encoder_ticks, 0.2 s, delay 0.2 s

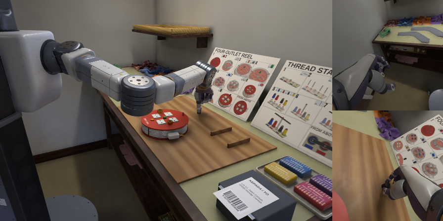R joints 110 125 -104 93 97 -61 -32, 271 -686 839, 0 0 -100, 100 -6 0, 4, tips 15 34 124, 16 62 125, 7 44 71, -10 40 63, -21 39 57. L joints 70 96 -49 116 114 -68 16, 422 360 1030, -10 -36 -93, -97 23 2, 27, tips 15 -14 124, 21 -77 125, 6 -34 76, -9 -32 67, -20 -34 61. Torso joints 587. Base. Camera -668 -691 1225, 91 15 -39, 17 -99 0
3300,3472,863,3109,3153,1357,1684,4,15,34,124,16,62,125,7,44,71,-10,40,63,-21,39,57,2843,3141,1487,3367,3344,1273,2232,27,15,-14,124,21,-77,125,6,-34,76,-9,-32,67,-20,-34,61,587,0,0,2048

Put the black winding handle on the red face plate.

3273,3507,991,3165,3157,1257,1733,0,17,44,121,17,52,122,7,44,66,-10,41,58,-21,40,53,2843,3144,1486,3368,3346,1275,2230,27,15,-14,124,21,-77,125,6,-34,77,-9,-32,67,-19,-34,62,588,0,0,2048
